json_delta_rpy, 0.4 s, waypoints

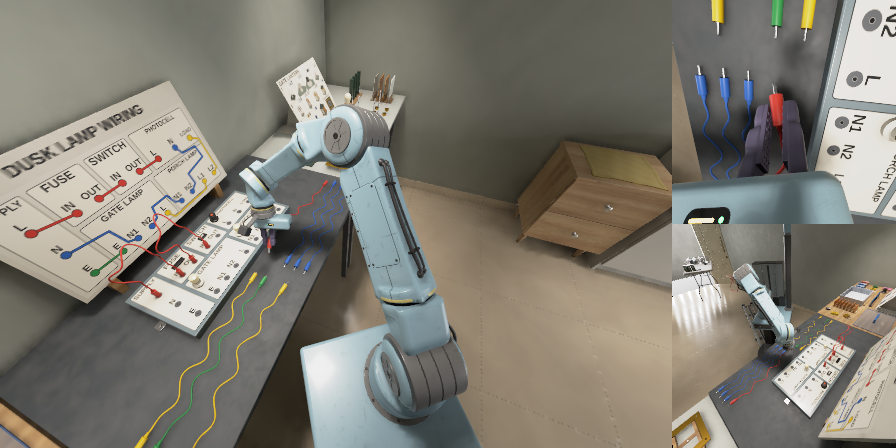R 489 257 85, -35 11 -93, 33 94 -1, 11. Base. Camera 15 165 677, 63 -17 -76, -26 -97 0

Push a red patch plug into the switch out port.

{"arm": {"position": {"x": 26.8, "y": 52.4, "z": 20.6}, "rotation": {"roll": -8.5, "pitch": -23.1, "yaw": 16.0}, "grip": 0.01}, "base": {"forward": -0.2, "left": -0.1, "turn_left": 0.0}}
